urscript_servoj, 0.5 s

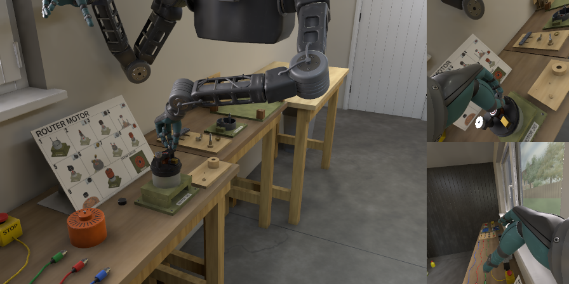R joints 7 27 28 142 49 -78 44, 475 -318 1426, 56 55 -62, 83 -40 39, 96, tips 15 -12 123, 21 106 124, 4 106 125, -13 107 122. L joints 55 20 -90 94 84 -53 -49, 347 -86 1022, 0 0 -100, 42 91 0, 12, tips 16 -32 124, 24 -60 125, 6 -59 124, -10 -43 56. Torso joints 756. Base. Camera 1327 596 1548, -81 -43 -40, -47 88 -1
servoj([0.1146, 0.4680, 0.4943, 2.4720, 0.8486, -1.3557, 0.7765]) # right
rq_move(0) # right
set_thumb([0.015, -0.012, 0.123]) # right
set_index([0.021, 0.106, 0.124]) # right
set_middle([0.004, 0.106, 0.125]) # right
set_ring([-0.013, 0.107, 0.122]) # right
servoj([0.9602, 0.3542, -1.5674, 1.6437, 1.4580, -0.9328, -0.8579]) # left
rq_move(224) # left
set_thumb([0.016, -0.032, 0.124]) # left
set_index([0.024, -0.060, 0.125]) # left
set_middle([0.006, -0.059, 0.124]) # left
set_ring([-0.010, -0.043, 0.056]) # left
set_torso([0.756])
set_base([0.000, 0.000, 0.0000])

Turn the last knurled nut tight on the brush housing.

servoj([0.9723, 0.3097, -1.5607, 1.5780, 1.5543, -1.0253, -1.0555]) # left
rq_move(255) # left
set_thumb([0.015, -0.060, 0.112]) # left
set_index([0.021, -0.046, 0.120]) # left
set_middle([0.005, -0.046, 0.118]) # left
